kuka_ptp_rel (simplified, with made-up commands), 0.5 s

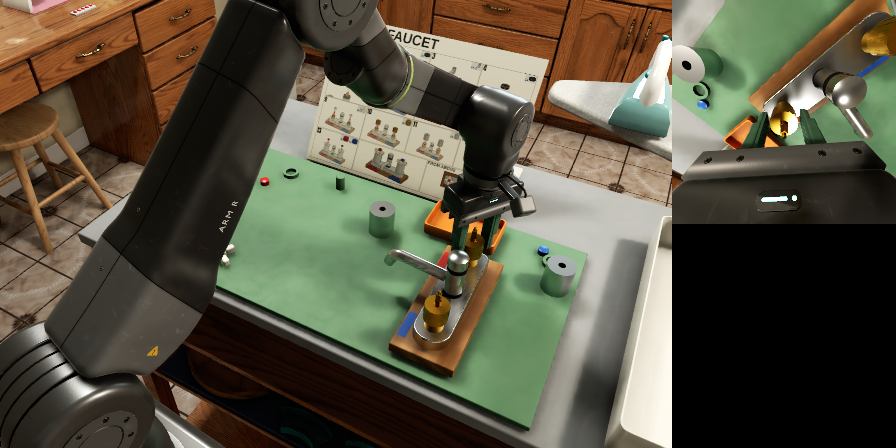R joints 11 53 69 0 58 110, 628 -178 91, -1 0 -100, -86 52 1, 44. Torso joints 491. Base. Camera -39 -360 715, 63 41 -66, 55 -84 0

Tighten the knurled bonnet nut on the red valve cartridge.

PTP_REL {A1 0.09, A2 -0.15, A3 0.18, A4 0.12, A5 -0.17, A6 -58.75}
